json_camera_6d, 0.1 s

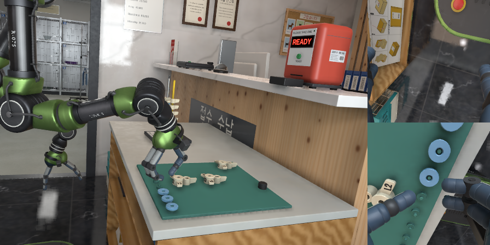R -52 152 806, -10 97 21, -73 7 -68, 29, tips 0 -24 129, 12 23 131, -12 23 131. L -534 260 1292, 13 94 31, -89 24 -38, 126, tips 0 75 145, 12 -74 147, -12 -74 147. Base. Camera 1118, 9 -97 -21
{"right": {"position": [-0.052, 0.152, 0.806], "rotation": [0.680, 0.215, -0.701, -0.727, 0.074, -0.682], "gripper": 0.029, "thumb": [0.000, -0.024, 0.129], "index": [0.012, 0.023, 0.131], "middle": [-0.012, 0.023, 0.131]}, "left": {"position": [-0.534, 0.260, 1.292], "rotation": [0.432, 0.227, -0.873, -0.893, 0.244, -0.378], "gripper": 0.126, "thumb": [0.000, 0.075, 0.145], "index": [0.012, -0.074, 0.147], "middle": [-0.012, -0.074, 0.147]}, "base": [0.000, 0.000, 0.000]}

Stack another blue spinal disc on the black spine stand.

{"right": {"position": [-0.052, 0.161, 0.807], "rotation": [0.680, 0.216, -0.701, -0.727, 0.074, -0.682], "gripper": 0.030, "thumb": [0.000, -0.024, 0.129], "index": [0.012, 0.023, 0.131], "middle": [-0.012, 0.023, 0.131]}, "left": {"position": [-0.534, 0.260, 1.292], "rotation": [0.432, 0.227, -0.873, -0.893, 0.244, -0.378], "gripper": 0.126, "thumb": [0.000, 0.075, 0.145], "index": [0.012, -0.074, 0.147], "middle": [-0.012, -0.074, 0.147]}, "base": [0.000, 0.000, 0.000]}
